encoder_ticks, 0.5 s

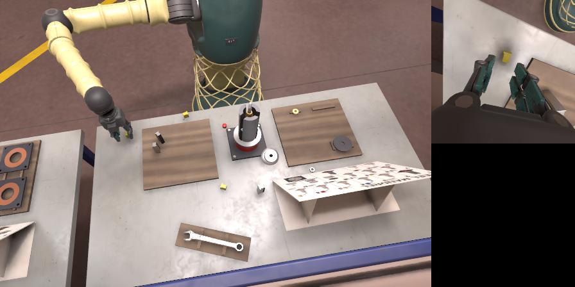R joints 137 78 48 111 -81 -90 25, 615 -519 64, 0 -1 -100, -8 100 -1, 42. Torso joints 508. Base. Camera 1199 -154 993, -46 1 -89, 13 99 -6
3605,2935,2589,3314,1126,1020,2333,42,508,0,0,2048

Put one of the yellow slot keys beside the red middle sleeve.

3598,2938,2582,3318,1120,1031,2345,42,508,0,0,2048
